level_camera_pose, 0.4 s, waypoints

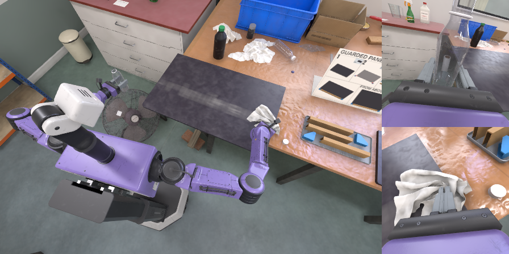R 442 968 477, 58 62 53, 68 0 -74, 3. L -469 860 769, 55 14 83, 83 0 -55, 50. Base. Camera 1823, -3 90 44, 100 4 0
R611742369558562553568500426003 L383715442555514583583500445050 B500500500

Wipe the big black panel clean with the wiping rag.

R600744380552563557574500433000 L383715443555514583583500445044
